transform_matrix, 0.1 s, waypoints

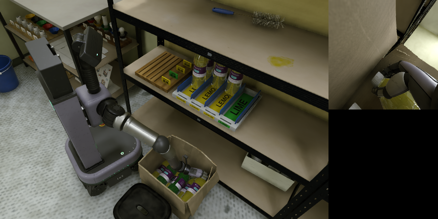R 419 -551 177, 47 -44 -76, 31 -73 61, 30, tips 12 18 105, 18 61 105, 4 59 106, -10 63 103. Base. Camera -167 -947 1521, 39 55 -74, 82 -58 0
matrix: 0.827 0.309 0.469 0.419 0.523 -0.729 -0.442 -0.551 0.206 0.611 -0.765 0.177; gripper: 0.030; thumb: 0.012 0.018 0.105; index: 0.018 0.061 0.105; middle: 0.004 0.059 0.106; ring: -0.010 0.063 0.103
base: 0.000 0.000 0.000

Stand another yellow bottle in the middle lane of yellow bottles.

matrix: 0.829 0.306 0.468 0.418 0.519 -0.734 -0.439 -0.550 0.209 0.607 -0.767 0.176; gripper: 0.011; thumb: 0.015 0.046 0.094; index: 0.017 0.046 0.101; middle: 0.004 0.054 0.103; ring: -0.010 0.057 0.101
base: 0.000 0.000 -0.001
